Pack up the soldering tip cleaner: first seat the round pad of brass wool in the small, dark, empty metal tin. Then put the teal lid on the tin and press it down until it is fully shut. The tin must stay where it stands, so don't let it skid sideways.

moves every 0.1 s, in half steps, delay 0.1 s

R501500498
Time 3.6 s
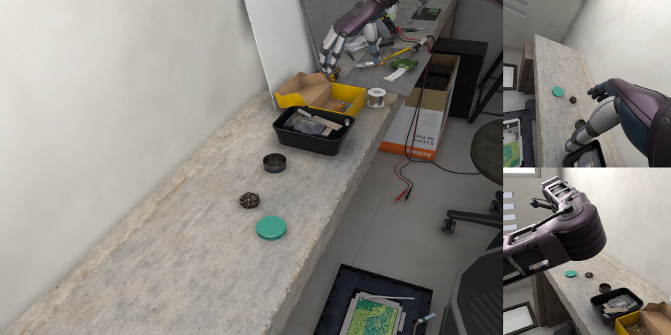C536 R537587439500600500404500472081t513490603i518589604m503590605r489590602l476588586e600554499

hold
Ri501500500r500491501l500498501
Rm501500500r500464495l502480506
Ri502500500m502500500r502447472l505455497
Rr502458456l506449473
Rr502482464l503469461
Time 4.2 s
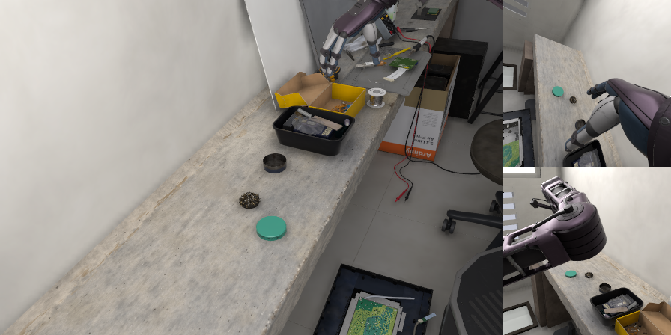C536 R537587439500600500404500472081t513490603i519589604m504590605r489551595l478564591e600554499

Rl502491469
Rl500500489
Rt500501500i500499500m500499500r500500496l501501496
R494508498500502500500t500512501i500486501m500488500
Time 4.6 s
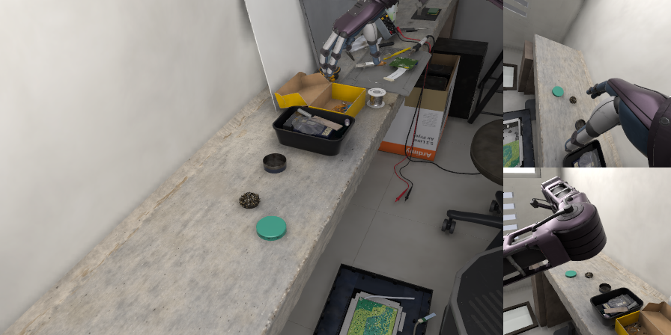C536 R537587439500600500404500472081t513489603i520589604m505590605r491533559l482532552e600554499

R480520497500504500500t500512501
R459542496500508500500t500507501i500495500m500489500l500500499
R439564493500512500500t500505500i500497500e459520477
R424580492500514500500t500506500i500497500m500498500e450534473
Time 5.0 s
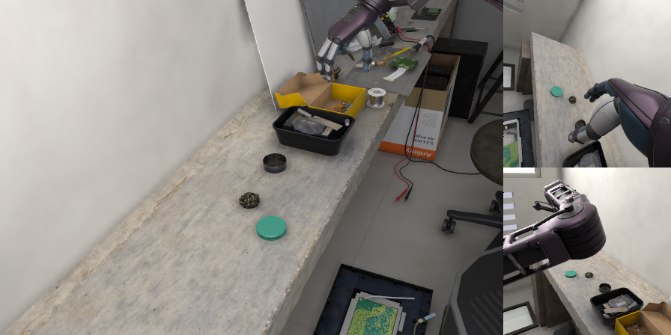C536 R533591439500600500403500475064t513500605i520576605m505578605r491534556l482533550e598554498

R418586492499514502500t500517499i500491500m500495499r500500498l500500498e446534466
R418588492501514503500t500507500i500497500r500500499l500500499
R420586492501516503500t500496500i500502500m500501500l500500501
R421586490499516502500m500503501r500500501l500500501e446540451
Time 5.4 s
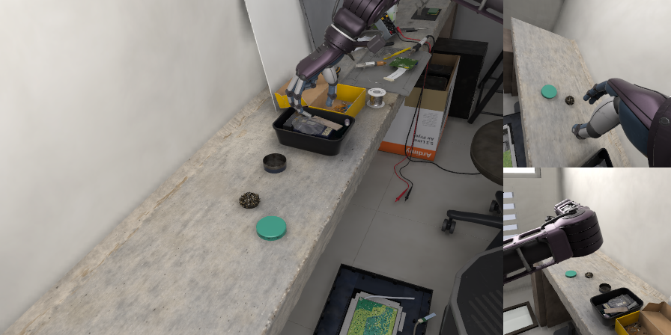C536 R518607438501600500401501484046t513513604i520570605m505572605r492533555l482533549e588560490

R420584492499516502500
R420586492499516502500
R422588493501516503500
R426590492501516503500
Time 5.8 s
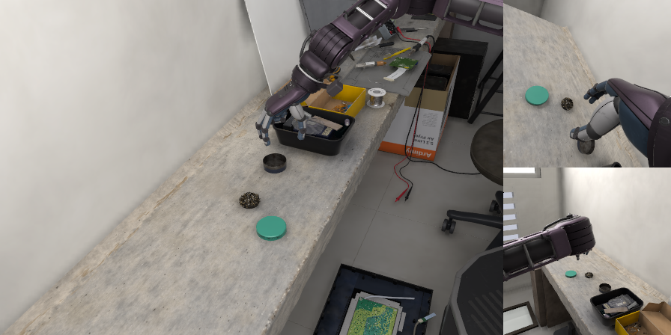C536 R501624437501600500400501495058t513504605i520574605m505575606r492533555l482533550e577567479

R429592491501516503500
R434588493499512504500
R444582495499508504500
R459566496
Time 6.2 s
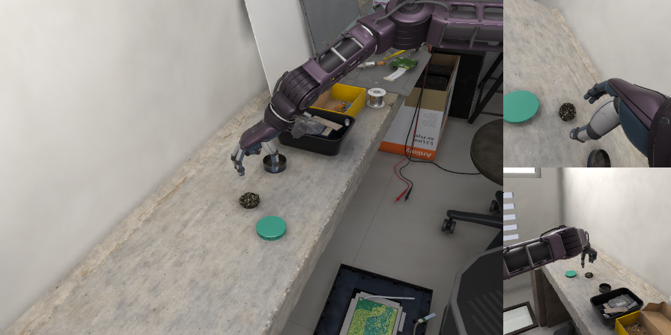C536 R487643435501600500400501504058t513504605i520574605m505575606r492533555l482533550e568580464

R474544497501502503500
R488524498
R496508499
hold
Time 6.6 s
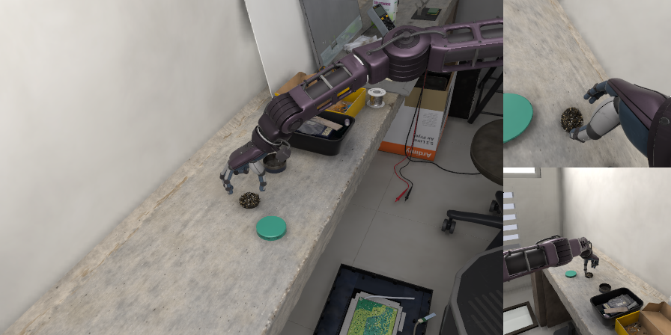C536 R481653435500600500400500506058t513504605i520574605m505575606r492533555l482533550e566590454

hold
hold
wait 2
R503496497
hold
